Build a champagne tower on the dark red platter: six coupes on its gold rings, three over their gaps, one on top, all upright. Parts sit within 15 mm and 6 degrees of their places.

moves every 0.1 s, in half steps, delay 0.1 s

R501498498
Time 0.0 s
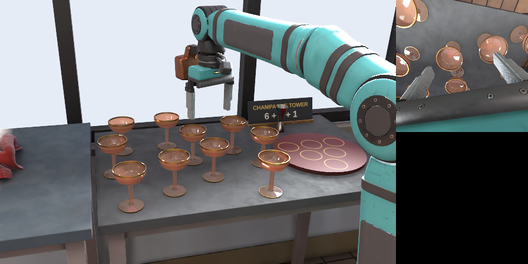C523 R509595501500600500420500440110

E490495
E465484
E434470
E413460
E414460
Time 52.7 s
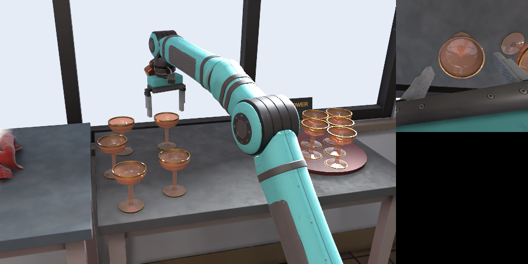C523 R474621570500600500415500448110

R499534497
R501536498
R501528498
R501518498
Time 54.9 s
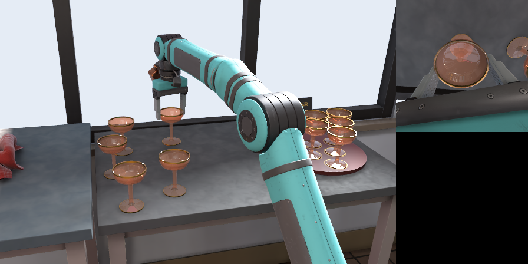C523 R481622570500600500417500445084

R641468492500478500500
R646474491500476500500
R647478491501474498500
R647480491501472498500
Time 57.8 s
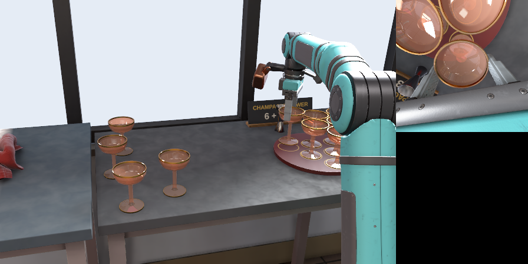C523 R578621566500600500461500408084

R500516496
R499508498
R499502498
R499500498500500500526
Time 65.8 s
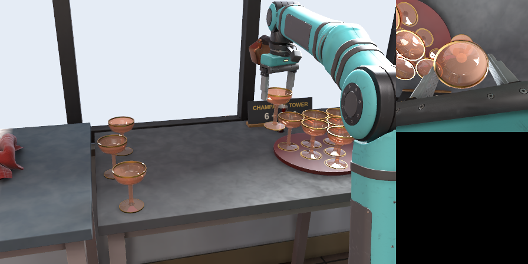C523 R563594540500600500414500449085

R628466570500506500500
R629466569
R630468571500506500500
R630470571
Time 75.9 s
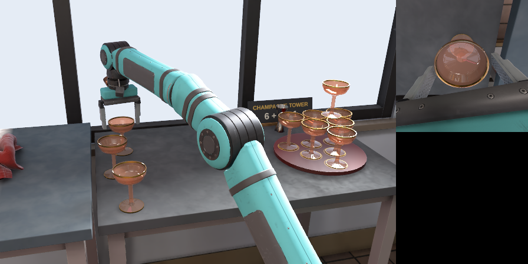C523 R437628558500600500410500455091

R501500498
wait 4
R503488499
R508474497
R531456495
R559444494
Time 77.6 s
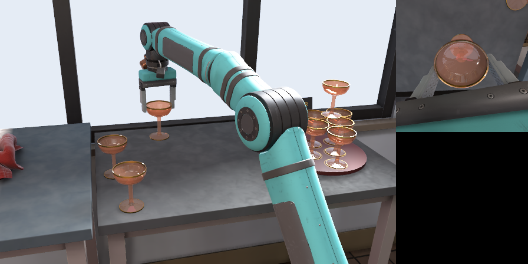C523 R475611556499600500409499458085

R654458487
R653458486500506500500
R655460486
R654460487500506500500
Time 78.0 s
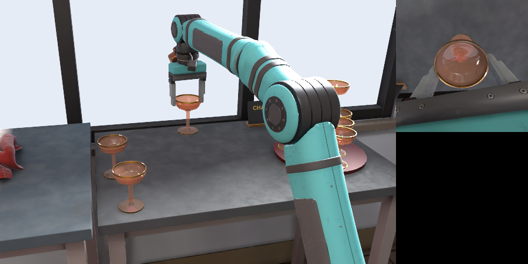C523 R498605554500600500408500460085

R653460487
R653460486501506498500
R652462487501506498500
R654462487501506498500
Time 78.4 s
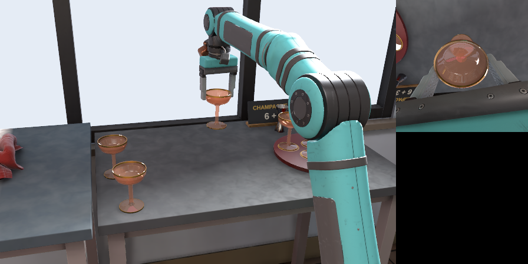C523 R519600553499600500407499463085

R653462487
R653462486501504498500
R655464486501506498500
R655464485
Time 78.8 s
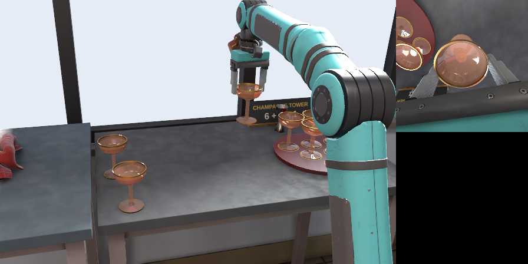C523 R546594551500600500406500465085

R656464486500506500500
R655466487
R655468486500504500500
R654470487501504498500
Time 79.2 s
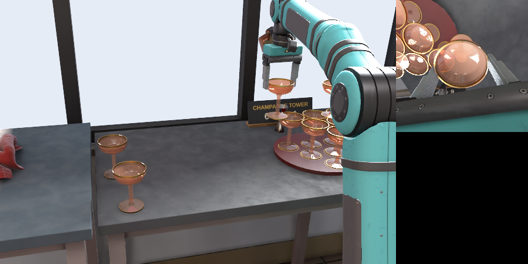C523 R567590550499600500405499468085

R654472486501504498500
R652476486501504498500
R636484487
R617492488
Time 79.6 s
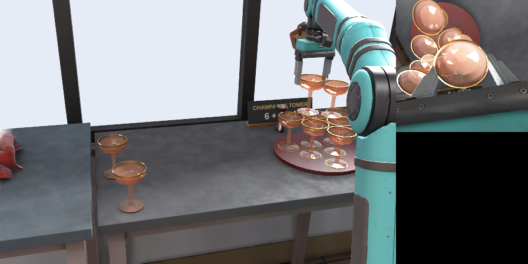C523 R591586548500600500405500470085

R585502491501502498500
R557508492
R531508495
hold
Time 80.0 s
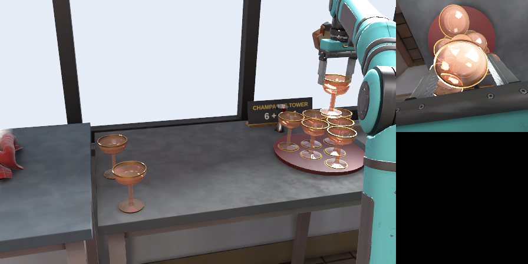C523 R607586547500600500404500471085

hold
hold
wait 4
R497496495
hold
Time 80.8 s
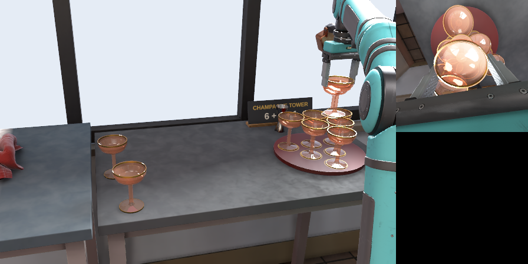C523 R608587547500600500404500471085

hold
hold
hold
R501512498
R501526498
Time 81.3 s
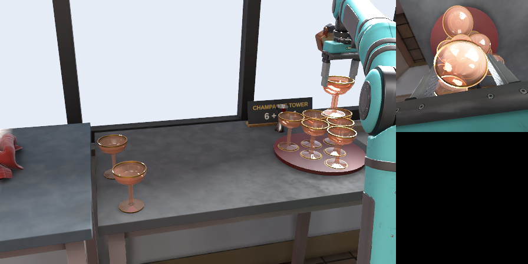C523 R608587547500600500404500471085

R499540498
R499542498
R499536496
R499526496500500500500
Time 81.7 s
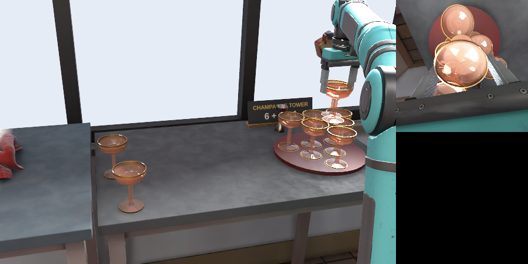C523 R608593547500600500404500471085

R501516496
R499508498
hold
R499500498500500500525
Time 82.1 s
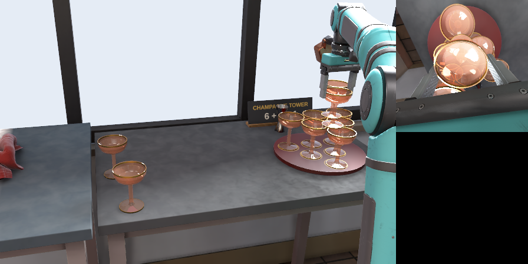C523 R608596547500600500404500471085

hold
hold
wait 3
R501484496
R499470496
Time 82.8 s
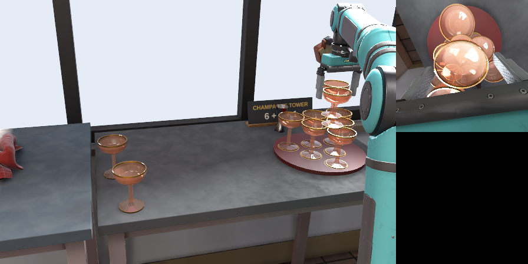C523 R608596547500600500404500471110

R493448494
R484432491
R458432479500498500500
R433442465500496500500
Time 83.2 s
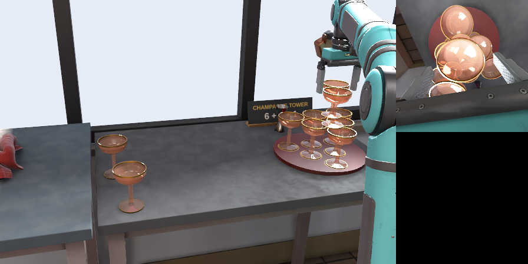C523 R607589546500600500404500471110

R402460451500494500500
R382476440500492500500
R370492435500492500500
R366504433499490502500
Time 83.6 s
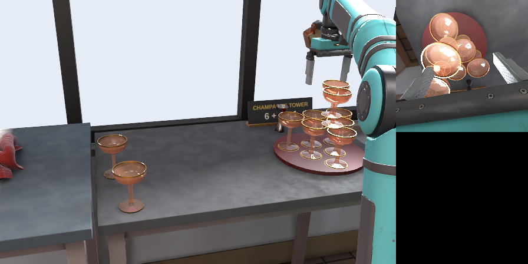C523 R592583540501600500405501468110

R365514432499490502500
R363518432499488502500
R363522433500488500500
R363524433502488501500
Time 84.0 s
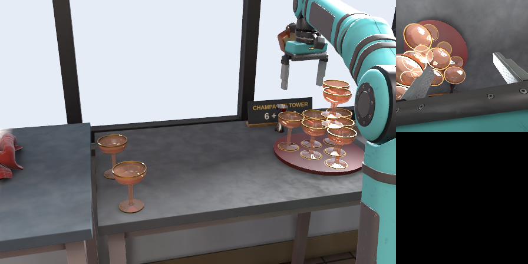C523 R574585531500600500407500464110

R365528433502488501500
R366530433501488503500
R366532433499488502500
R366532433499488502500
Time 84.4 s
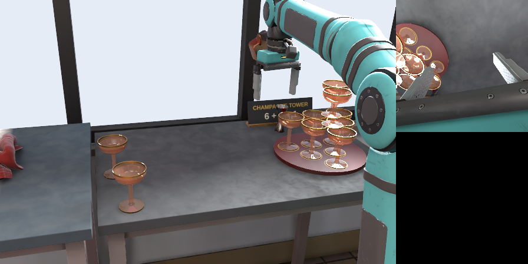C523 R551590520501600500410501457110

R365534434499486502500
R366534433499486502500
R368536434499486502500
R367536434500488500500
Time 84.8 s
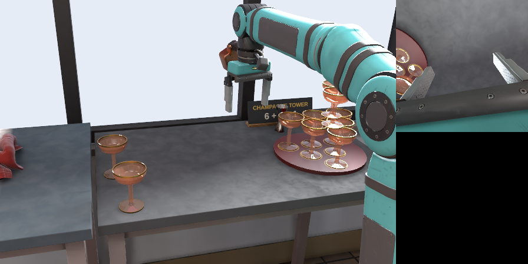C523 R532595511500600500413500451110

R367538434500488500500
R366538435502488501500
R366538434501488503500
R367538437501488503500
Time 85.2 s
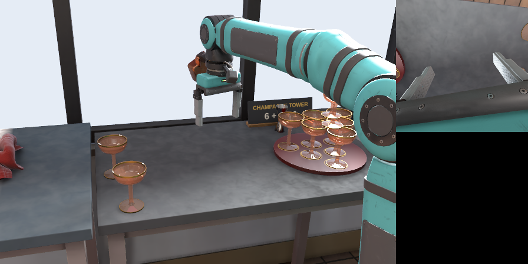C523 R512601502501600500416501445110

R367538436499488502500
R367540436499488502500
R366540435499488502500
R368540436499490502500
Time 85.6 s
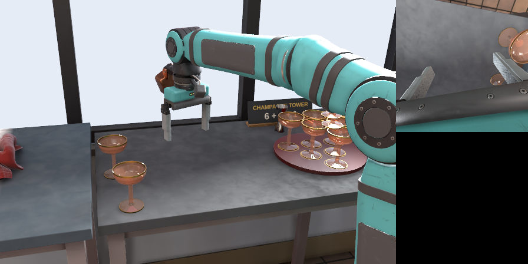C523 R489608491501600500420501439110

R371540438499490502500
R375542438499492502500
R388540447499492502500
R405536454
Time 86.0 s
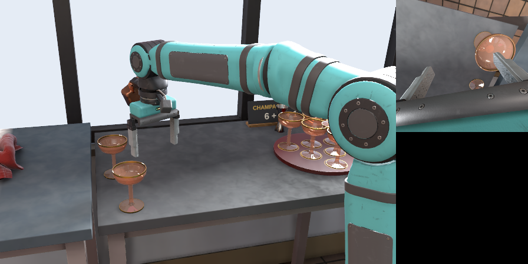C523 R469615481501600500424500435110

R431530467
R456524477502498501500
R477514487
hold
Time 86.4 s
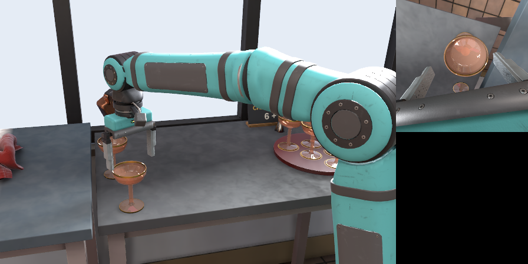C523 R458620476500600500425500434110

hold
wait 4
R503498500
R504498501
hold
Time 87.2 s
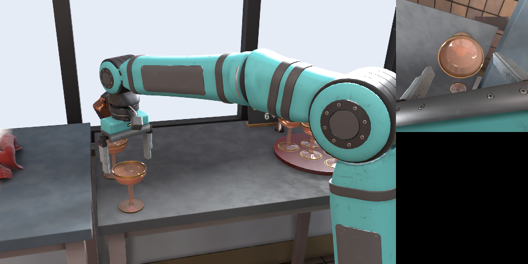C523 R457621476500600500425500434110

hold
hold
hold
R503510497
R503522497
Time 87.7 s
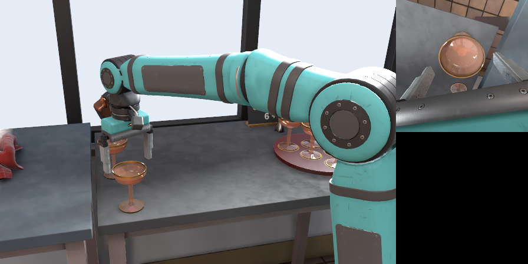C523 R457621476500600500425500434110

R503532497
R501536499
R501530499
R501520499
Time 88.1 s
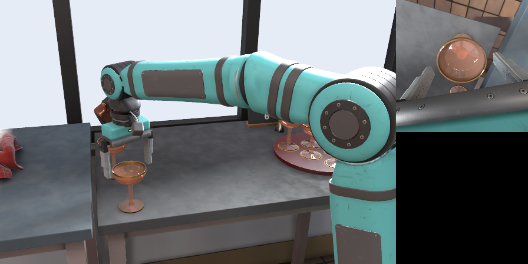C523 R457625476500600500425500434110

hold
R503504500499500501470
hold
R503502500
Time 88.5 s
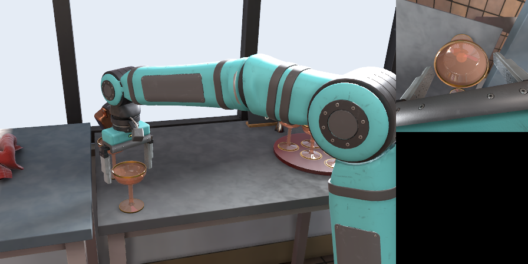C523 R457628476500600500425500434093

R501500499500500500500
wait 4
R503500500
hold
hold
R503488500
R509474502
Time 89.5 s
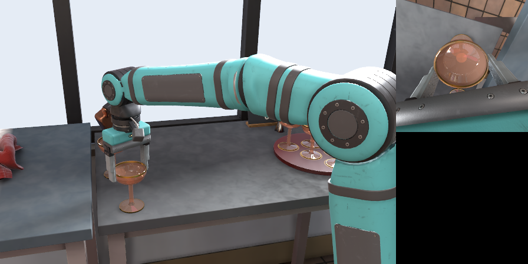C523 R457628476500600500425500434085

R528456514500498500500
R551444530
R579438549500494500500
R603438565500492500500
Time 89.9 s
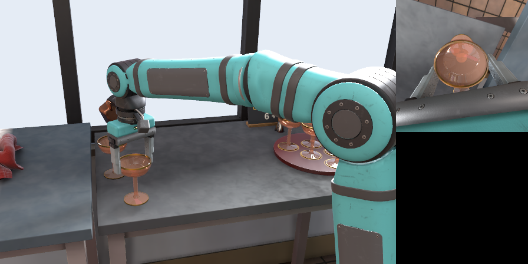C523 R462622478500600500426500433085

R618440575500490500500
R627444578500490500500
R629448579501490499500
R631450581501490499500
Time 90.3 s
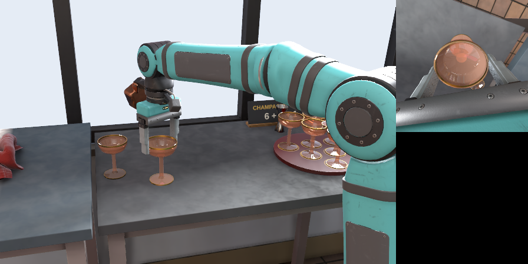C523 R479614490499600499429499429085

R631454581501488499500
R631454582501488499500
R632456582501486499500
R633456582501486499500
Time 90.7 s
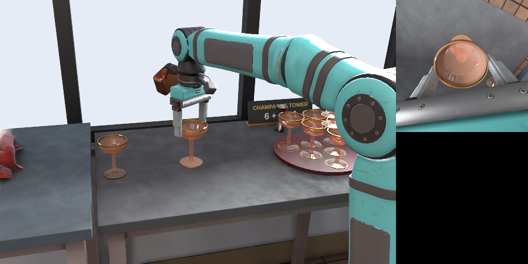C523 R501606504500600500434500425085

R632458581500486500500
R632458583500486500500
R632460581500486500500
R632460582502486499500
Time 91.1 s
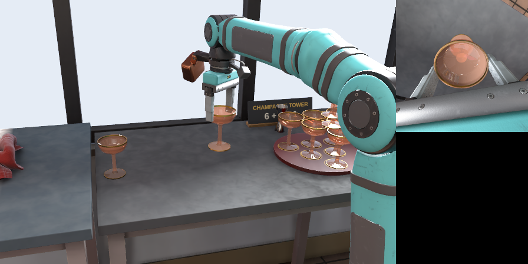C523 R521600517499600499440499420085

R631460582502486499500
R632460580500486497500
R632462582501486497500
R632464583501486497500
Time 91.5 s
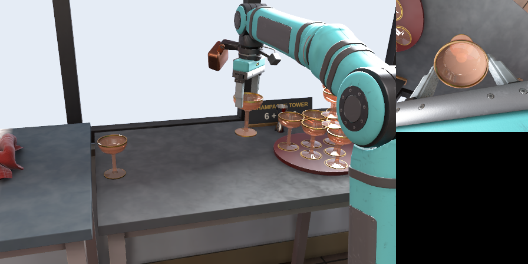C523 R541594530500600500447499415085

R632464582502486499500
R631464582502486499500
R631466581500486500500
R630468581500488500500
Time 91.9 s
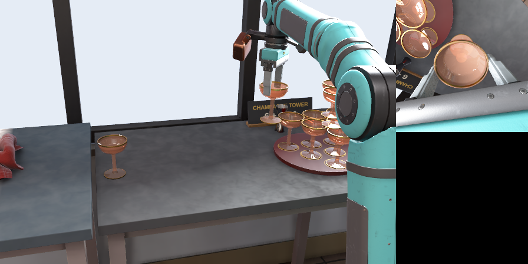C523 R562589543499600500453500412085

R632472581499488498500
R630474578501490497500
R618482571501492497500
R600490561502494499500
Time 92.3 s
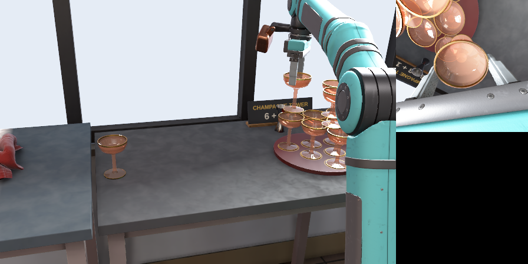C523 R579586554500600500458500409085

R573500544
R547508527500496500500
R525508513
hold
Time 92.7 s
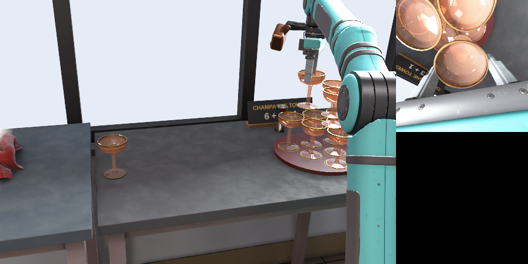C523 R591587562500600500460500408085

hold
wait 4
R498496494
hold
hold
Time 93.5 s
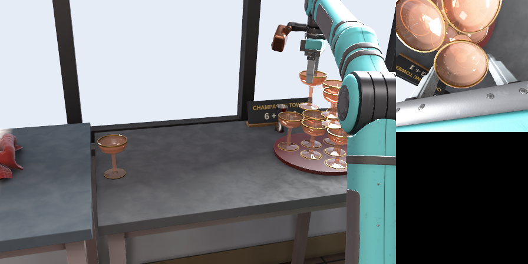C523 R592587562500600500461500408085

hold
hold
R498512496
R498526496
R498538496
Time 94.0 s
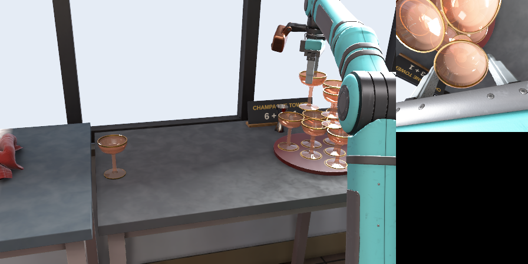C523 R591589562500600500461500408085

R498540496
R498536496
R498526496
R499516498
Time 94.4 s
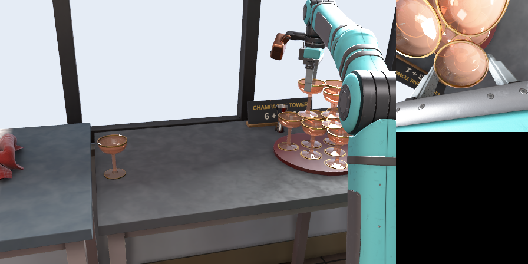C523 R591594562500600500461499408085

R501508497
R501504497
R501500497502500499525
hold
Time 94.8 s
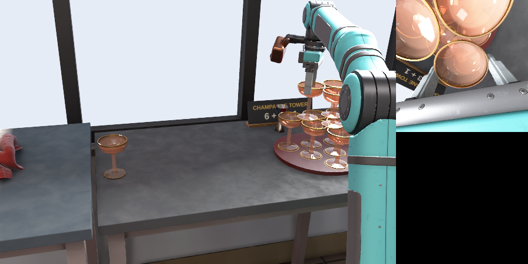C523 R591596562500600500461500408085

hold
R498498496
hold
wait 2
R499484498
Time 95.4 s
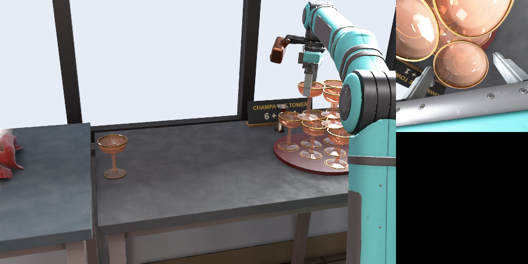C523 R591597562500600500461500408110

R498468496
R489448494
R476438489500502500500
R445440482
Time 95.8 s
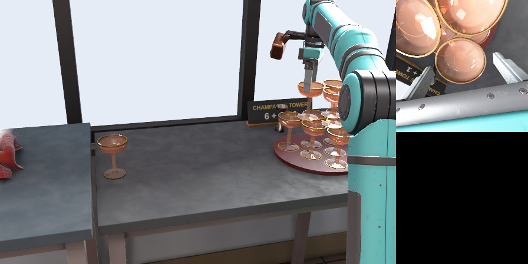C523 R590591562500600500461500408110

R414450472500504500500
R385468465501506502500
R366482458501508502500
R356496457502508504500
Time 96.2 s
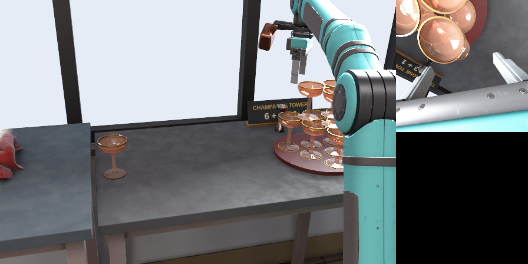C523 R578585558500600500459500409110

R351504455502510504500
R350512455503510505500
R351516456503510505500
R351518456504510507500
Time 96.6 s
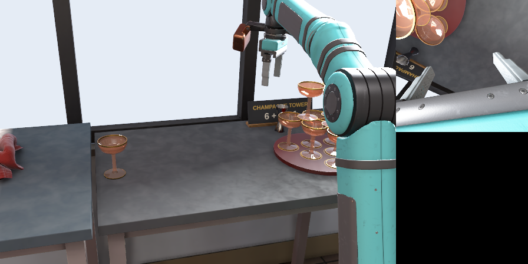C523 R552587551498600502453501412110

R351520456504510507500
R351524456503510510500
R351524456503510510500
R351526456504512510500
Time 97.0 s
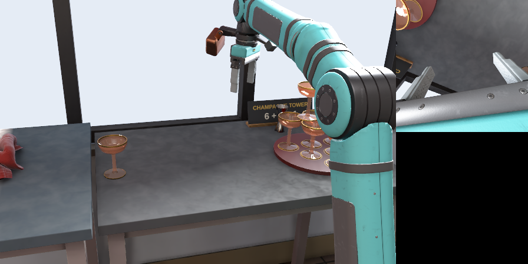C523 R532590546495600503449500414110

R350528456505512508500
R352530456506512508500
R351530456506510508500
R352530456505510506500
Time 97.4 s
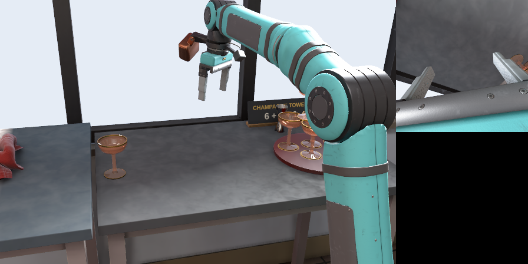C523 R509595539492599506444500417110

R352530456505510506500
R352532458503512507500
R353534459504510507500
R354536458502510506500
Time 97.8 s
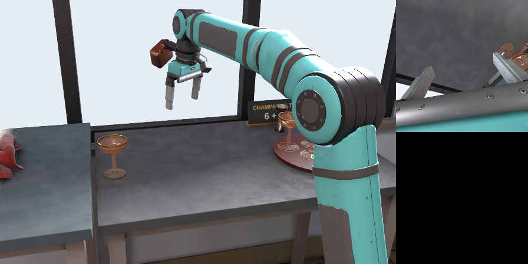C523 R483601533489599509438500421110

R355538457504510504500
R357540456503510503500
R358542457503508503500
R361548458500508503500
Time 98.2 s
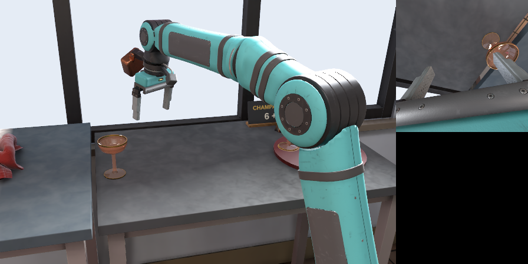C523 R461607526488599512434501425110

R366550460
R384552465499506501500
R404552471
R435546479
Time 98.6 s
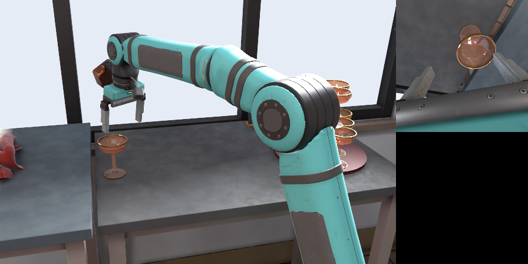C523 R442615521488599512432500427110

R461538486501502501500
R483522492
hold
hold
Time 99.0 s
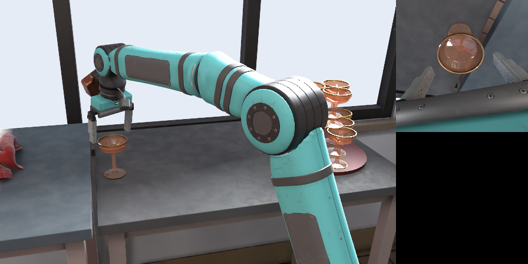C523 R437620519488598512431500427110

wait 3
R503498500
R504498501
hold
R504496501
hold
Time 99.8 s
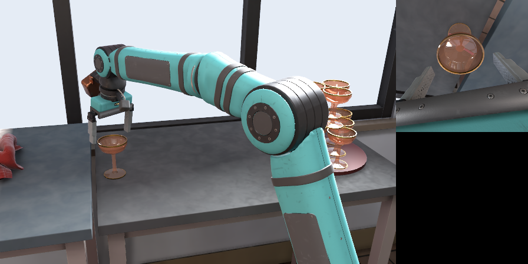C523 R437621520487598512431500427110

hold
hold
R501510498
R501522498
R501534498
